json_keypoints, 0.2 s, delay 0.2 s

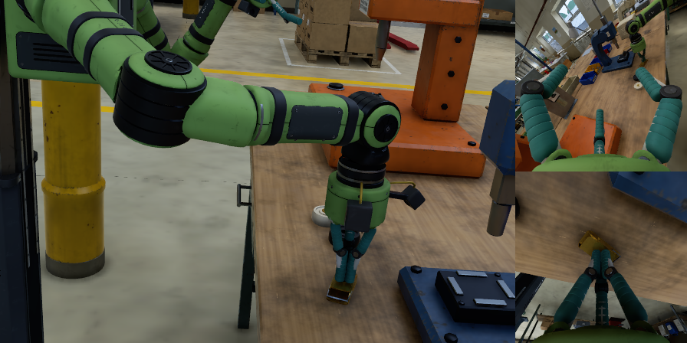R 497 -347 28, 1 0 -100, 79 -61 0, 2. L 419 143 349, 48 -88 -7, -88 -47 -10, 102. Camera 312 -1116 481, 6 93 -37, 100 -3 9
{"right": {"points": [496.3, -346.9, 148.3, 488.2, -339.9, 28.2, 505.6, -353.3, 28.3]}, "left": {"points": [361.4, 248.5, 357.1, 365.1, 114.7, 342.5, 472.1, 171.9, 355.0]}}

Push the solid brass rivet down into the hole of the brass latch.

{"right": {"points": [458.8, -335.1, 206.2, 449.4, -318.1, 81.8, 508.8, -363.7, 94.3]}, "left": {"points": [362.2, 248.0, 357.0, 365.9, 114.2, 342.4, 472.9, 171.4, 354.8]}}
